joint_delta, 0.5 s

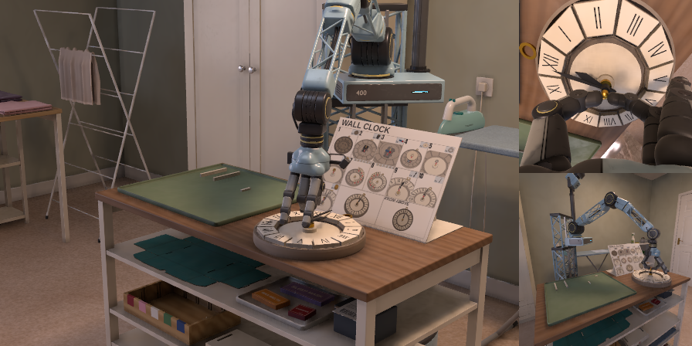R joints 20 60 -4 74 4 46 2, 810 -319 88, 0 -1 -100, 89 -47 0, 7, tips 0 -17 158, 30 113 167, 0 13 160, -30 111 167. Torso joints 621. Base. Camera 2712 -592 708, -96 7 -26, 7 100 0

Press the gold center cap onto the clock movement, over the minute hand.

R500497500502500502500493t500502499i500504497m500497499r500501500 B500500500
